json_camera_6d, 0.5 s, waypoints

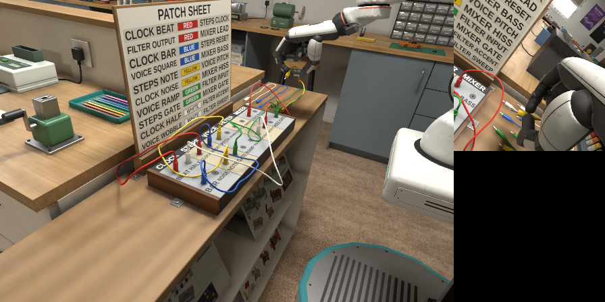R 196 -247 972, -27 75 60, -85 -48 21, 0, tips 25 53 155, 27 78 157, 10 64 90, -15 61 80, -31 60 73. Base. Camera 421, 6 -86 -51
{"arm": {"position": [0.196, -0.247, 0.972], "rotation": [-0.447, 0.450, -0.773, -0.851, -0.479, 0.213], "gripper": 0.000, "thumb": [0.025, 0.053, 0.155], "index": [0.027, 0.078, 0.157], "middle": [0.010, 0.064, 0.090], "ring": [-0.015, 0.061, 0.080], "little": [-0.031, 0.060, 0.073]}, "base": [0.000, 0.000, 0.000]}

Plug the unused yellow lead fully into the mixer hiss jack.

{"arm": {"position": [0.173, -0.243, 0.907], "rotation": [-0.459, 0.699, -0.549, -0.878, -0.451, 0.161], "gripper": 0.000, "thumb": [0.026, 0.062, 0.150], "index": [0.028, 0.069, 0.152], "middle": [0.010, 0.064, 0.090], "ring": [-0.015, 0.062, 0.080], "little": [-0.031, 0.059, 0.073]}, "base": [0.000, 0.000, 0.000]}
